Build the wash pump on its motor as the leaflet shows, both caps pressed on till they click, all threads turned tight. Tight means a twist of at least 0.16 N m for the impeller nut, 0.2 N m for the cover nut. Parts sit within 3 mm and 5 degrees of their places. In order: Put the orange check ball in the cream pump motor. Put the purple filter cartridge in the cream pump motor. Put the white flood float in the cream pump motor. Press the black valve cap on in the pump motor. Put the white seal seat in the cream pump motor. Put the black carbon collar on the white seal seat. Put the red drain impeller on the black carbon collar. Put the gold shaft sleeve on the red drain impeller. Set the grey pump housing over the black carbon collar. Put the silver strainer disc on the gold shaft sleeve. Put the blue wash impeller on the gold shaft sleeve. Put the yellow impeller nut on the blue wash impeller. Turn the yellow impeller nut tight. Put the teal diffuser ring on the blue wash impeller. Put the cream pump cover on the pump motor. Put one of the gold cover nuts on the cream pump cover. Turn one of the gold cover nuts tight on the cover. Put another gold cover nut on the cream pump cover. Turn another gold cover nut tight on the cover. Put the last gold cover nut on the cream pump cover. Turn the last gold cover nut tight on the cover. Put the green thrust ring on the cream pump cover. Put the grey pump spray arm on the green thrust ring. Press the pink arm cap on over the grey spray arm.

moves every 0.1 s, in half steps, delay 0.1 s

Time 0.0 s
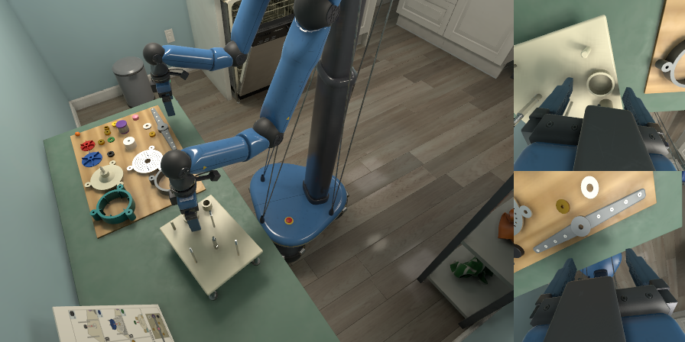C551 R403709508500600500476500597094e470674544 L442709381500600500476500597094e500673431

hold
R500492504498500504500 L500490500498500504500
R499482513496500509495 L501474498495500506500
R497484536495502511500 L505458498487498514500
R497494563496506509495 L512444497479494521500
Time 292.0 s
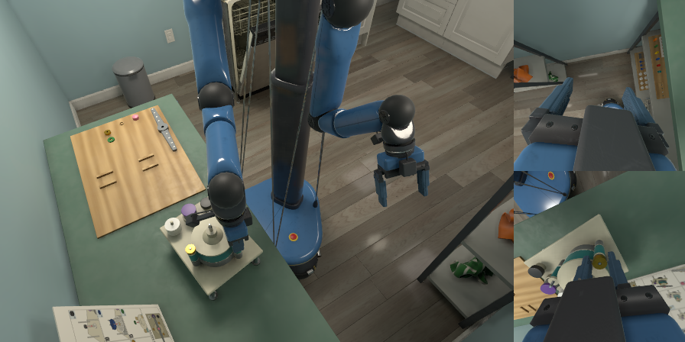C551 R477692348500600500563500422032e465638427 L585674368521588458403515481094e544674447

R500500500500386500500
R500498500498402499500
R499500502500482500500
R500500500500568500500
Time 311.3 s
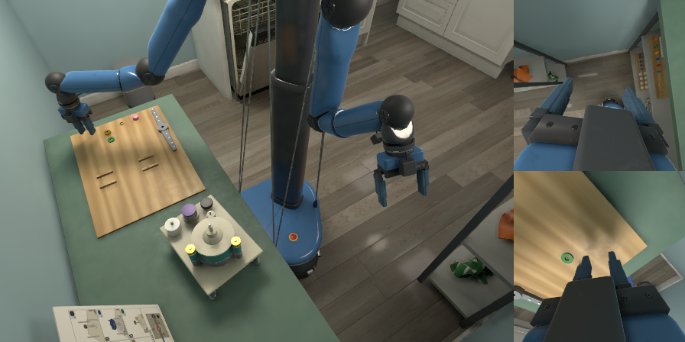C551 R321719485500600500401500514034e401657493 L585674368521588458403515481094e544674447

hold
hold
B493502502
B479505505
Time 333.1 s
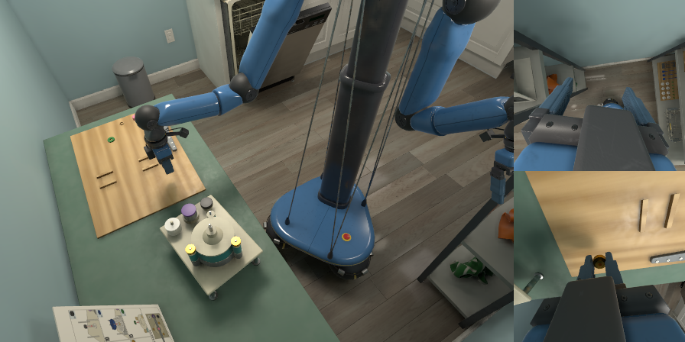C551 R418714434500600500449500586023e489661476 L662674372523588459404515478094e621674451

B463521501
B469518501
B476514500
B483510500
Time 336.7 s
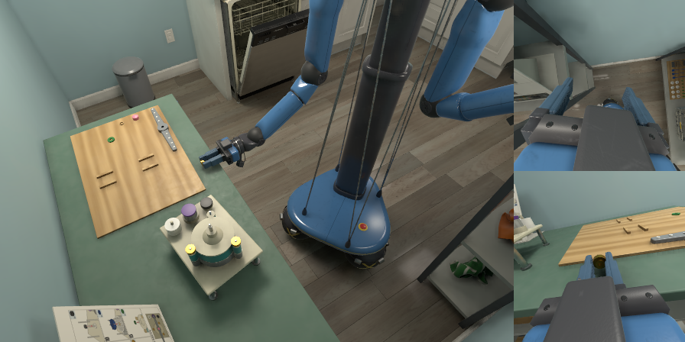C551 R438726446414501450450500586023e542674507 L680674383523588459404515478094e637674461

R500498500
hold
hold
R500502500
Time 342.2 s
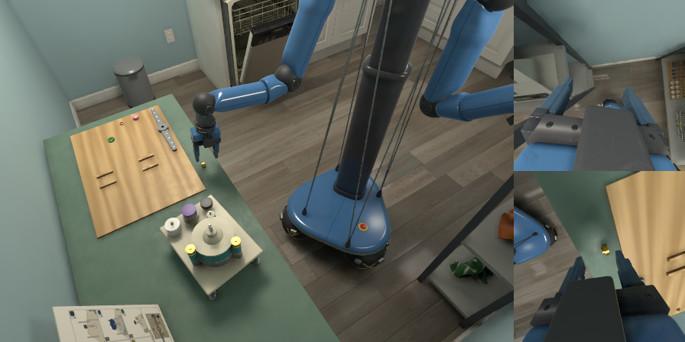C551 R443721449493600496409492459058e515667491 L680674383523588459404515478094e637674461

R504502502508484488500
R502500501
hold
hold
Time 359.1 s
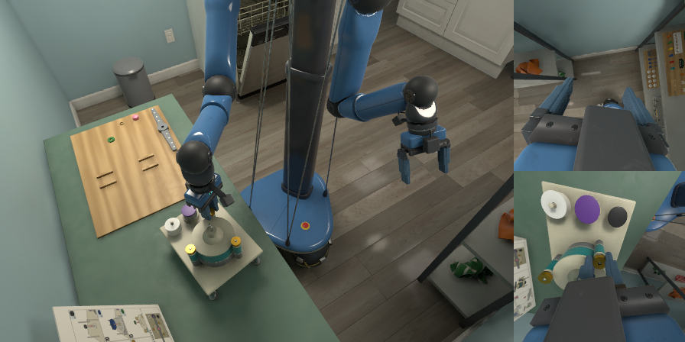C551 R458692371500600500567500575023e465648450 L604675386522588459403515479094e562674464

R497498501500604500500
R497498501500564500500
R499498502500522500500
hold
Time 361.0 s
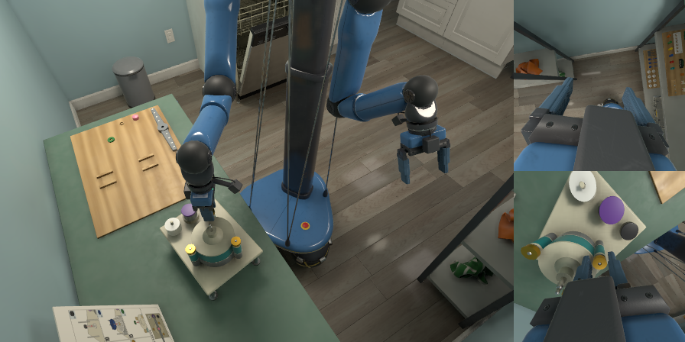C551 R458692371500600500478500598032e465648449 L604674386522588459403515479094e562674464

R500498500500388500500
R500498500500386500500
R499500502500386500500
R501500503500386500500
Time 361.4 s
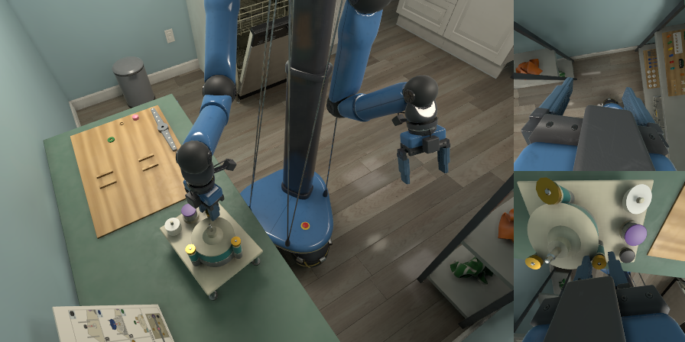C551 R458692371500600500412500547032e465648450 L604674386522588459403515479094e562674464

R502500501500388500500
R500500500500388500500
R500500500500386500500
R500500500500386500500
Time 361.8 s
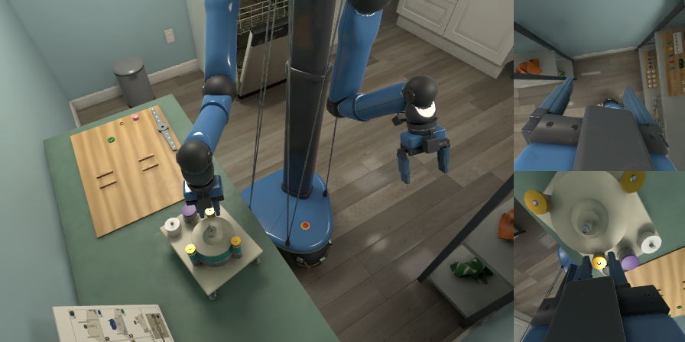C551 R458692371500600500407500463032e465648450 L604674386522588459403515479094e561674464

R500498500500386500500
R500498500500386500500
R500500500500386500500
R500500500500388500500
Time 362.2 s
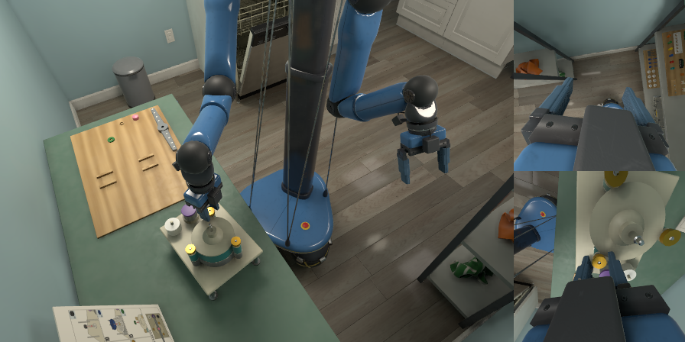C551 R458692371500600500479500402032e465648449 L604674386522588459403515479094e562674464

R500500500500388500500
R500500500498386499500
R500500500498386499479
R499500502500386500500
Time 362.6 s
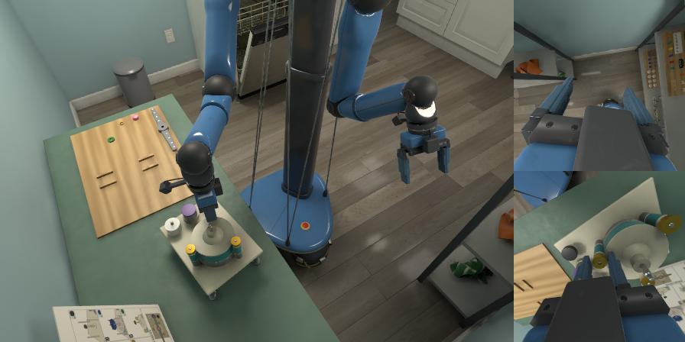C551 R458692371500600500552500415032e465648449 L604674386522588459403515479094e562674464

R499498502500402500500
R500498500500484500500
R500500500500570500500
R499500502500606500500
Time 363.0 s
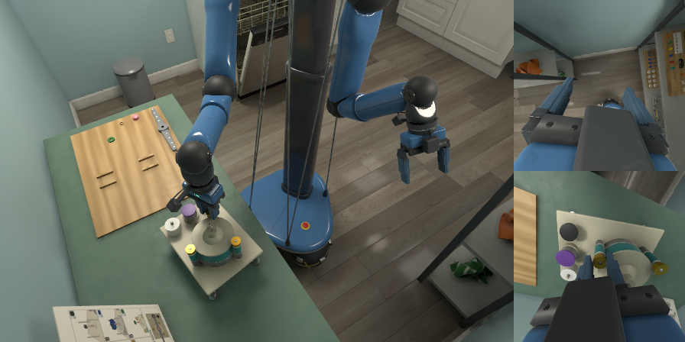C551 R458692371500600500579500438024e465648449 L604674386522588459403515479094e562674464

R499500502500614500500
R499500502500614500500
R499500502500614500500
R500500500502614501500
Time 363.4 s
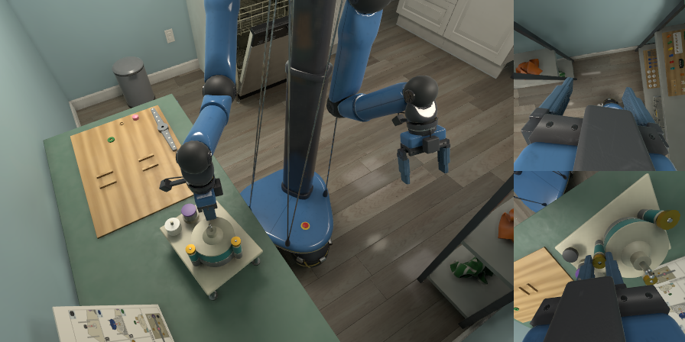C551 R458692371500600500505500400024e465648450 L604674386522588459403515479094e562674464

R500500500502614501500
R500500500500612500500
R500500500500614500500
R500500500500614500500
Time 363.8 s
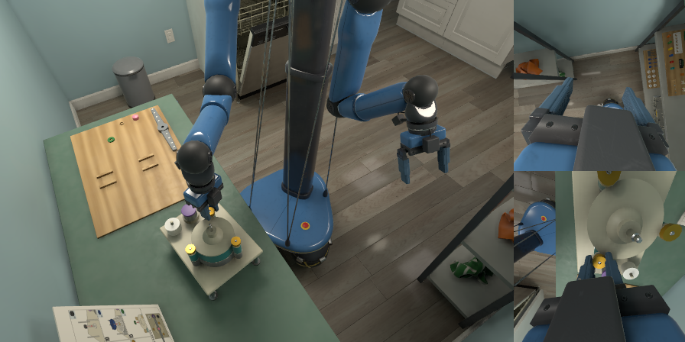C551 R458692371500600500427500432023e465648450 L604674386522588459403515479094e561674464

R498500499500614500500
R498500499500614500500
R498500499500614500500
R498500499500612500500
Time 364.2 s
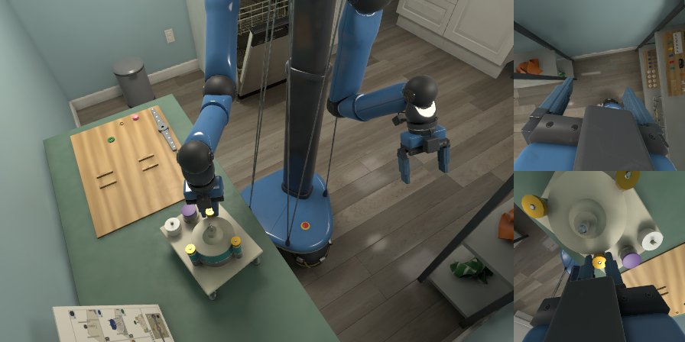C551 R458692371500600500401500512023e465648450 L604674386522588459403515479094e562674464

R498500499500614500500
R496500498500614500500
R496500498500614500500
R496500498500614500500
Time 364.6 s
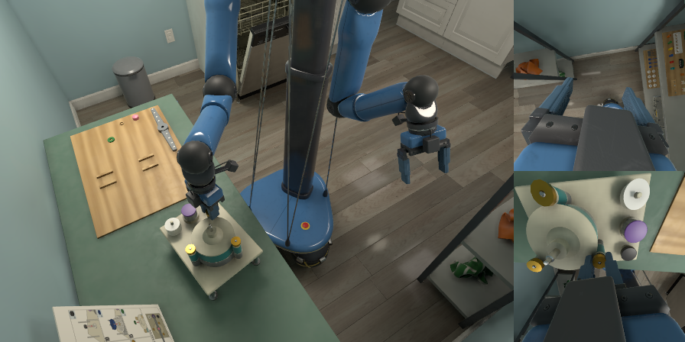C551 R458692371500600500445500583023e465648450 L604674386522588459403515479094e562674464

R496500500500614500500
R496500500500614500500
R496498500500614500500
R496498500500614500500
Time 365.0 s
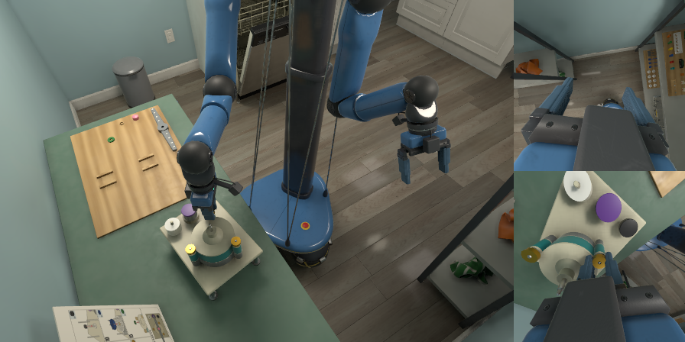C551 R459692371500600500528500596023e465648450 L604675386522588459403515479094e562674464

R496498500500614500510
R496498503500614500509
R496498503500606500500
R496498503502564501500
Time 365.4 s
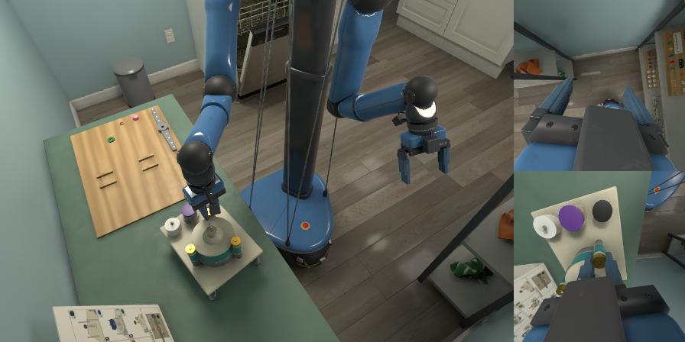C551 R458692371500600500591500541023e465648450 L604675385522588459403515479094e562674464

R496498503500522500500
hold
hold
hold
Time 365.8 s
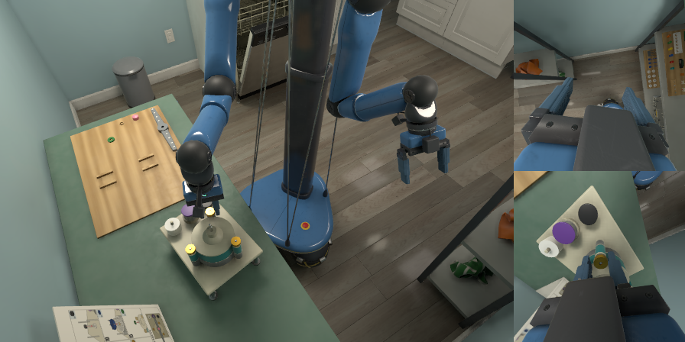C551 R458692371500600499597500523032e465648450 L604674386522588459403515479094e561674464

hold
hold
R500500500500452500500
R500500500500404500500
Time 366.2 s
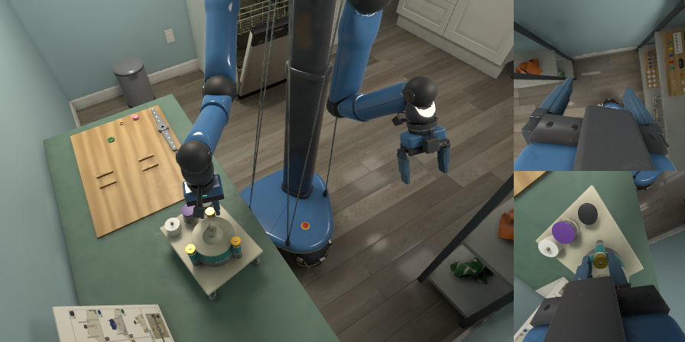C551 R458692371500600500596500528032e465648450 L604675386522588459403515479094e561674464

R500500500500388500500
R500500500500386500500
R500498500500386500500
R500498500500388500500
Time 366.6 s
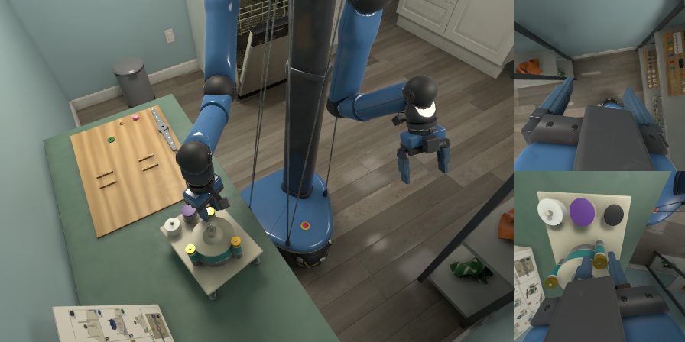C551 R458692371500600500542500591032e465648450 L604674386522588459403515479094e561674464

R502500501500388500500
R501500503500386500500
R499500502500386500500
R500500500500386500500
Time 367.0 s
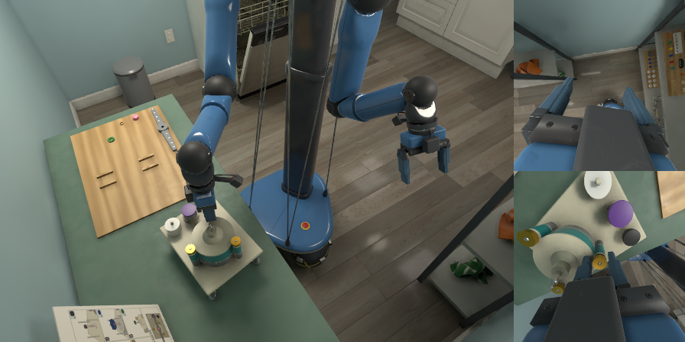C551 R458692371500600500458500591032e465648450 L604674386522588459403515479094e562674464

R500500500500386500500
R500500500500386500500
R500500500500388500500
R500498500500388500500
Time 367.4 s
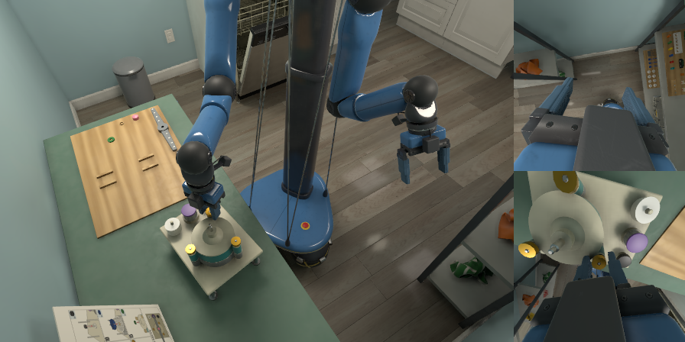C551 R458692371500600500401500516032e465648450 L604674386522588459403515479094e562674464

R500498500500386500500
R500500500500386500500
R500500500500386500500
R500500500500386500500
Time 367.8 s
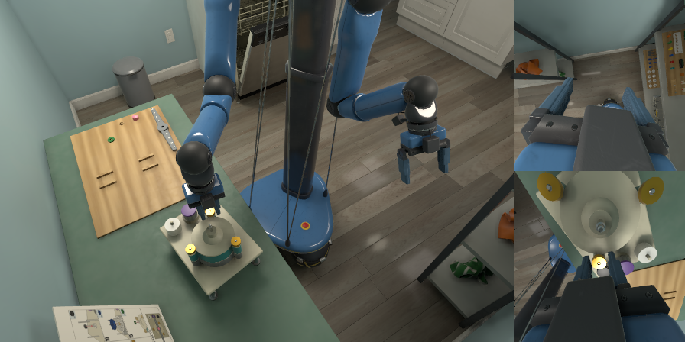C551 R458692371500600500417500444032e465648449 L604674386522588459403515479094e561674464

R499500502500386500500
R499500502498388499500
R500500500498388499500
R500498500500386500500
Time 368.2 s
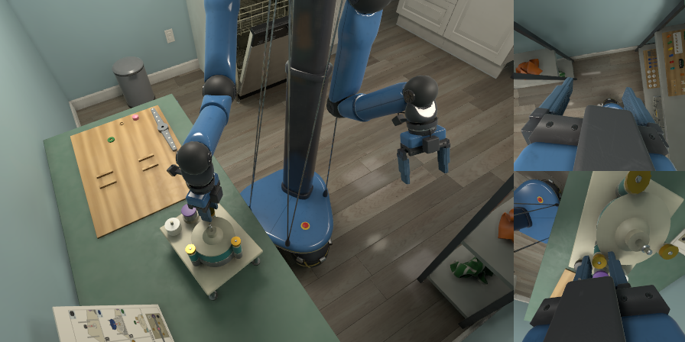C551 R458692371501600500489500401032e464648450 L604674386522588459403515479094e562674464

R500498500499386502500
R502500501500386500479
R502500501500386500500
R500500500500402500500
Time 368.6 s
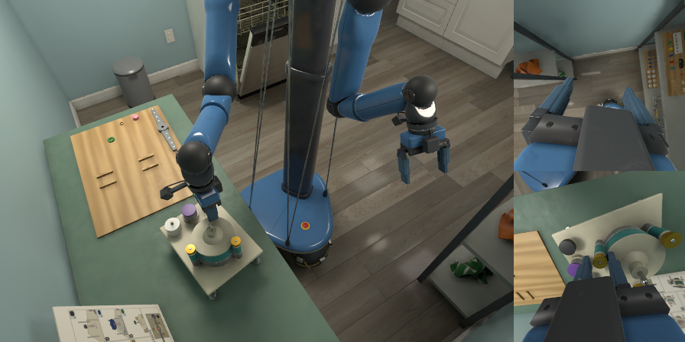C551 R458692371500600500569500428032e465648449 L604674386522588459403515479094e561674464

R500500500500482500500
R499500502500570500500
R499500502500608500500
R499500502500614500500
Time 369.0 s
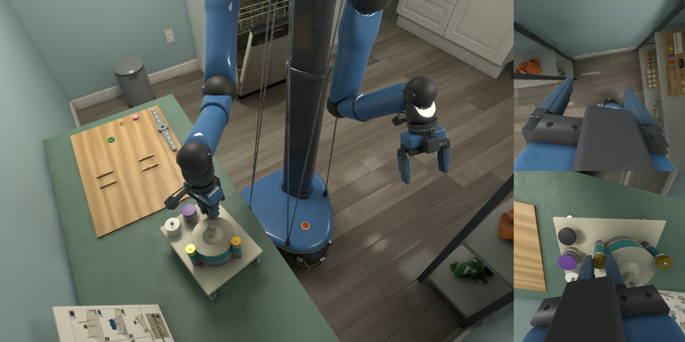C551 R458692371500600500556500417023e465648449 L604674386522588459403515479094e562674464

R499500502500614500500
R499500502500612500500
R499500502500612500500
R500498500500614500500
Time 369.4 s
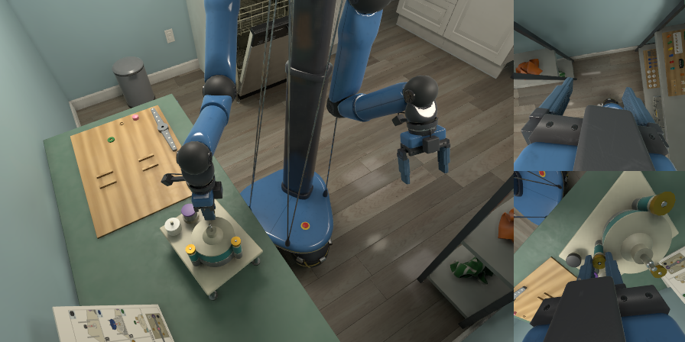C551 R458692371500600500473500404023e465648450 L604674386522588459403515479094e562674464

R500498500500614500500
R500498500500614500500
R498498499500614500500
R498498499500614500500
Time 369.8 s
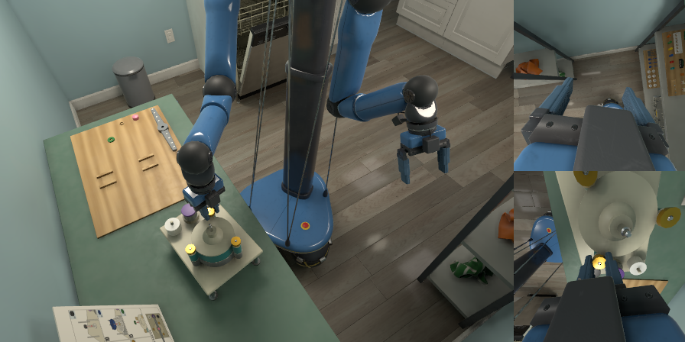C551 R458692371500600500414500449023e465648450 L604674386522588459403515479094e562674464

R498498499500614500500
R498498499500614500500
R498498499500614500500
R498498499500614500500
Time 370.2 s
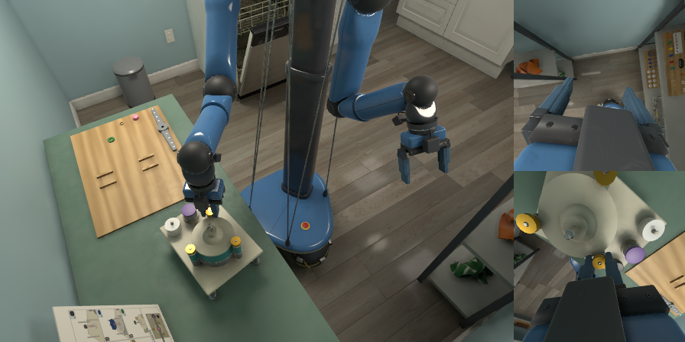C551 R458692371500600500406500533023e465648450 L604674386522588459403515479094e562674464

R498498499500614500500
R498498499500612500500
R497498501500612500500
R497498501500614500500
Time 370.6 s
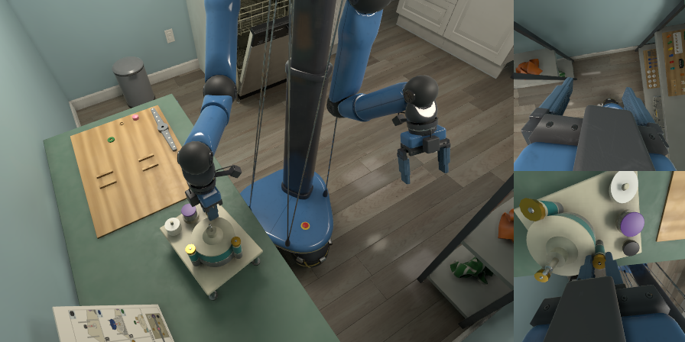C551 R458692371500600500464500593023e465648450 L604674386522588459403515479094e562674464

R497498501500614500500
R497498501500614500500
R497498501500614500500
R497498501500614500510
